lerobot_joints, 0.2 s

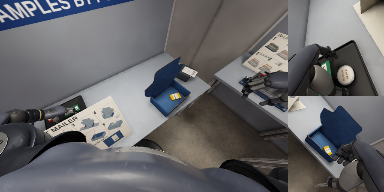R joints 53 106 -45 120 129 -66 -47, 358 -371 357, 0 0 -100, 50 87 0, 40, tips 15 19 124, 21 74 125, 4 74 125, -12 75 122, -27 77 109. L joints 78 111 -127 99 148 -30 -99, 238 528 59, 0 0 -100, -81 58 0, 75, tips 15 -2 124, 24 -91 126, 7 -91 125, -10 -40 66, -22 -39 60. Torso joints 755. Base. Camera 117 11 671, 51 8 -86, 16 -99 0
{"right_j1.pos": 52.7, "right_j2.pos": 105.5, "right_j3.pos": -44.9, "right_j4.pos": 119.6, "right_j5.pos": 128.6, "right_j6.pos": -66.1, "right_j7.pos": -46.9, "right_grip.pos": 42, "right_thumb_x.pos": 14.7, "right_thumb_y.pos": 19.1, "right_thumb_z.pos": 124.1, "right_index_x.pos": 20.9, "right_index_y.pos": 74.1, "right_index_z.pos": 125.0, "right_middle_x.pos": 4.0, "right_middle_y.pos": 74.2, "right_middle_z.pos": 125.2, "right_ring_x.pos": -12.5, "right_ring_y.pos": 74.7, "right_ring_z.pos": 121.9, "right_little_x.pos": -27.4, "right_little_y.pos": 77.3, "right_little_z.pos": 109.1, "left_j1.pos": 78.5, "left_j2.pos": 111.5, "left_j3.pos": -127.0, "left_j4.pos": 99.1, "left_j5.pos": 147.8, "left_j6.pos": -30.4, "left_j7.pos": -99.2, "left_grip.pos": 78, "left_thumb_x.pos": 15.2, "left_thumb_y.pos": -1.7, "left_thumb_z.pos": 124.4, "left_index_x.pos": 23.9, "left_index_y.pos": -91.5, "left_index_z.pos": 125.6, "left_middle_x.pos": 6.5, "left_middle_y.pos": -91.4, "left_middle_z.pos": 125.5, "left_ring_x.pos": -10.2, "left_ring_y.pos": -40.1, "left_ring_z.pos": 65.8, "left_little_x.pos": -21.7, "left_little_y.pos": -39.0, "left_little_z.pos": 59.5, "t1.pos": 754.9, "forward.pos": 0.0, "left.pos": 0.0, "turn_left.pos": 0.0}

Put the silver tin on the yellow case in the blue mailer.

{"right_j1.pos": 52.6, "right_j2.pos": 105.4, "right_j3.pos": -44.8, "right_j4.pos": 119.6, "right_j5.pos": 128.5, "right_j6.pos": -66.1, "right_j7.pos": -46.7, "right_grip.pos": 41, "right_thumb_x.pos": 14.2, "right_thumb_y.pos": 19.0, "right_thumb_z.pos": 124.1, "right_index_x.pos": 21.0, "right_index_y.pos": 74.2, "right_index_z.pos": 125.0, "right_middle_x.pos": 4.1, "right_middle_y.pos": 73.6, "right_middle_z.pos": 125.3, "right_ring_x.pos": -12.5, "right_ring_y.pos": 75.5, "right_ring_z.pos": 121.3, "right_little_x.pos": -27.5, "right_little_y.pos": 77.3, "right_little_z.pos": 109.1, "left_j1.pos": 82.5, "left_j2.pos": 109.8, "left_j3.pos": -132.8, "left_j4.pos": 97.1, "left_j5.pos": 150.3, "left_j6.pos": -29.2, "left_j7.pos": -102.4, "left_grip.pos": 69, "left_thumb_x.pos": 15.2, "left_thumb_y.pos": -6.7, "left_thumb_z.pos": 124.4, "left_index_x.pos": 23.9, "left_index_y.pos": -87.5, "left_index_z.pos": 125.6, "left_middle_x.pos": 6.5, "left_middle_y.pos": -86.4, "left_middle_z.pos": 125.5, "left_ring_x.pos": -10.2, "left_ring_y.pos": -40.0, "left_ring_z.pos": 65.7, "left_little_x.pos": -21.1, "left_little_y.pos": -39.1, "left_little_z.pos": 59.1, "t1.pos": 754.8, "forward.pos": 0.0, "left.pos": 0.0, "turn_left.pos": 0.0}
